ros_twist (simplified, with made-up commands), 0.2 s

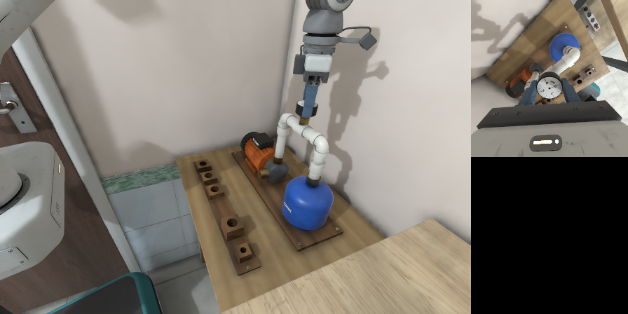R 725 -169 319, 1 -1 -100, -72 -69 0, 48. Base. Camera 312 -488 514, 45 69 -57, 84 -54 1

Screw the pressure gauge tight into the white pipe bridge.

twist: {linear: {x: 0.001, y: 0.000, z: 0.004}, angular: {x: 0.00, y: 0.00, z: -1.76}}
gripper: {position: 0.044}
cmd_vel: {linear: {x: 0.000, y: 0.000}, angular: {z: 0.00}}
